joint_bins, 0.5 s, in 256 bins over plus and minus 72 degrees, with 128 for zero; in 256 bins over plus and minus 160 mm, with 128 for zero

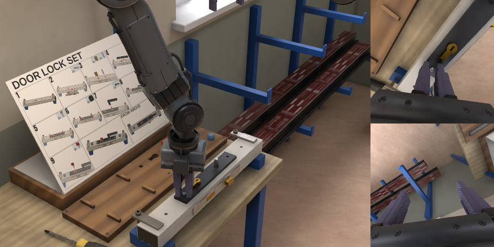R joints 30 -11 -23 79 6 -110 19, 547 -24 1226, 0 0 -100, 0 100 0, 94. L joints 29 76 -107 107 -14 -29 -121, 124 412 978, 0 0 -100, -67 -74 0, 14. Torso joints 770. Base. Camera -653 919 1719, 71 -47 -52, -55 -83 0

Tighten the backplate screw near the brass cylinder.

128 128 128 128 128 128 128 255 117 129 141 128 126 127 230 38 128 128 128 128
